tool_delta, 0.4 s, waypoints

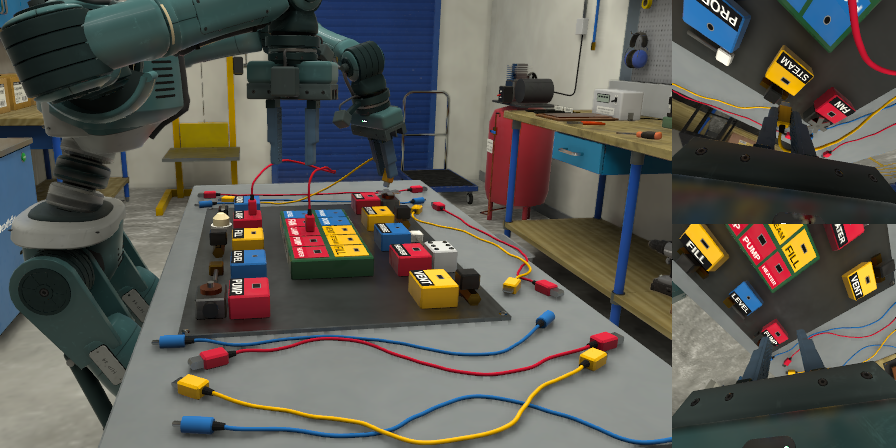R -56 135 807, -1 100 -6, 98 -1 -22, 36. L 99 220 1150, 24 96 15, -53 0 85, 18. Base. Camera 336, 0 27 96, 100 0 0

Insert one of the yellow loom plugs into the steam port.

R501500500500500500500 L522493518511480528482 B500500500
